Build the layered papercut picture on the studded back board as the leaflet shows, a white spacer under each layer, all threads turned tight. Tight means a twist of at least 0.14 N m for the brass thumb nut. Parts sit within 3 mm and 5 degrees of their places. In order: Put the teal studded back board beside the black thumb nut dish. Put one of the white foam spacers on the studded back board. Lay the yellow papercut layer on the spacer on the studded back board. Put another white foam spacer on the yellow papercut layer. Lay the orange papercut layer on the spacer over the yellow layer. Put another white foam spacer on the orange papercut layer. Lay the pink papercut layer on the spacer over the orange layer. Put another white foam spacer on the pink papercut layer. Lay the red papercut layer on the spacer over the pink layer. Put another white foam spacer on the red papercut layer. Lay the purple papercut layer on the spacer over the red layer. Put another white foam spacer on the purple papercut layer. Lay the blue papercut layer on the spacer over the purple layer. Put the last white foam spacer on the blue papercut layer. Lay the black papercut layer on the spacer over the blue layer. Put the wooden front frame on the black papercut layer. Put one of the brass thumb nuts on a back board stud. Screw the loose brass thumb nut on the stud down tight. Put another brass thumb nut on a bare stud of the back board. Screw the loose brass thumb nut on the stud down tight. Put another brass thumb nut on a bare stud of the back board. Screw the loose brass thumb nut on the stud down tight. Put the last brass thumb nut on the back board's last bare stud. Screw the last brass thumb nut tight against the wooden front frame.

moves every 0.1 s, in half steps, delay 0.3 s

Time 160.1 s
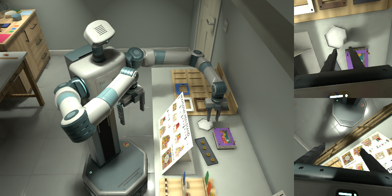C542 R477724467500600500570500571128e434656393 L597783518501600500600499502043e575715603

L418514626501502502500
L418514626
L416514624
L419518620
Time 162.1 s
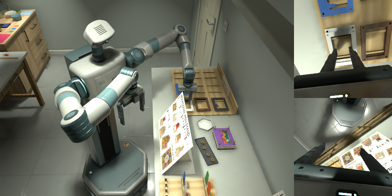C542 R477724467500600500570500571128e434656393 L564797567500600500600500500043e552695643

L497498499500500500511
hold
hold
hold
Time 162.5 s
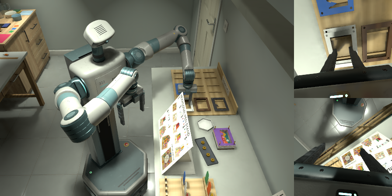C542 R477724467500600500570500571128e434656393 L564799567500600500600500500043e552695643

L497496499
L497482499
L497468499
L497458499
L498458501
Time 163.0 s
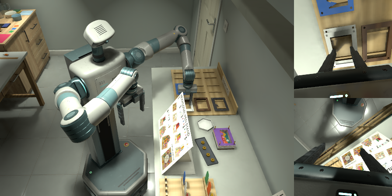C542 R477724467500600500570500571128e434656393 L564799567500600500600500500051e552695643

L498468501
hold
hold
hold
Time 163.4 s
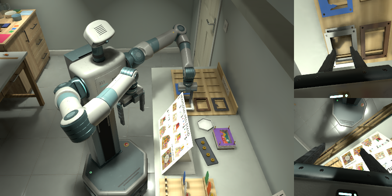C542 R477724467500600500570500571128e434656393 L564793567500600500600500500051e550692644

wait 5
L507490486
L519480466
L535468436
L549462415
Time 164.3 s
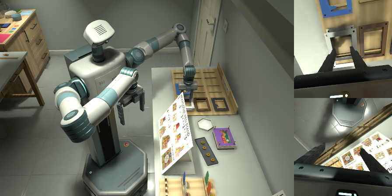C542 R477724467500600500570500571128e434656393 L564791567500600500600500500051e550692644

L561466396
L565474388e570566406
L567484384499498498500e570558395
L569488383e565552388
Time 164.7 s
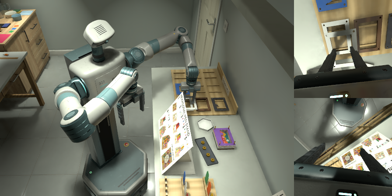C542 R477724467500600500570500571128e434656393 L571787557500600500600500500051e558701636

L569492383
L566492382
L566494382
L568494381
